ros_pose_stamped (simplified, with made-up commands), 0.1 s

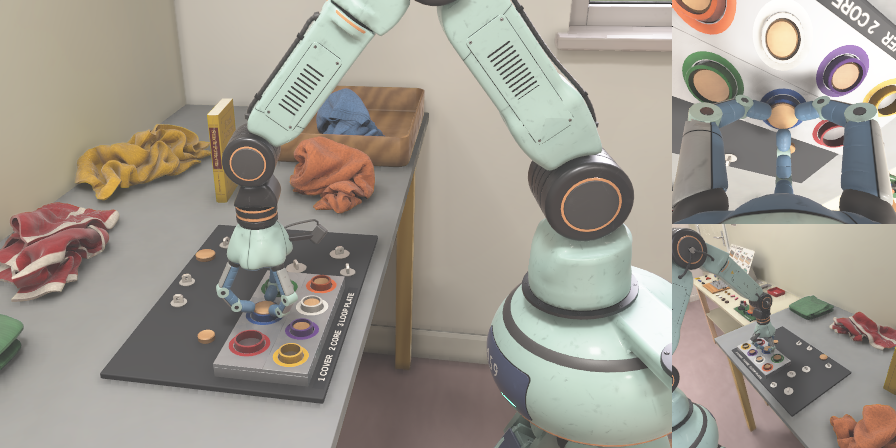R 419 -94 43, 0 0 -100, 45 89 0, 29, tips 0 -24 133, 19 11 133, -19 11 133. Base. Camera 484 840 633, -17 -88 -44, -98 20 -3
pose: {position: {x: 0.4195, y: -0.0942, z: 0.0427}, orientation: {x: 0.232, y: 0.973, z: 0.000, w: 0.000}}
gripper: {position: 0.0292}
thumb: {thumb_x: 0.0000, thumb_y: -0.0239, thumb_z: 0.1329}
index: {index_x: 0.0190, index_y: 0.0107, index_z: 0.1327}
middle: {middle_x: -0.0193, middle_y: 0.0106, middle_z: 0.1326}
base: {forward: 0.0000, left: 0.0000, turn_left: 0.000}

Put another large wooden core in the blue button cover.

pose: {position: {x: 0.4194, y: -0.0943, z: 0.0427}, orientation: {x: 0.232, y: 0.973, z: 0.000, w: 0.000}}
gripper: {position: 0.0146}
thumb: {thumb_x: 0.0000, thumb_y: -0.0220, thumb_z: 0.1319}
index: {index_x: 0.0170, index_y: 0.0096, index_z: 0.1317}
middle: {middle_x: -0.0173, middle_y: 0.0095, middle_z: 0.1316}
base: {forward: -0.0001, left: 0.0001, turn_left: 0.000}
